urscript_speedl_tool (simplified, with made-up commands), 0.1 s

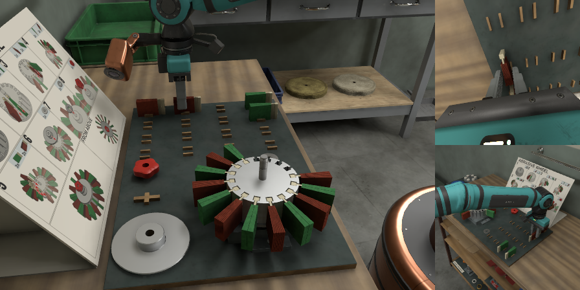R -89 398 756, 0 100 0, 11 0 -99, 22. Camera 441, -1 57 82, 100 1 0

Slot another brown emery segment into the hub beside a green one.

speedl(in_tool([0.000, 0.000, 0.000, 0.00, 0.00, 0.00]), a=5)
rq_move(254)
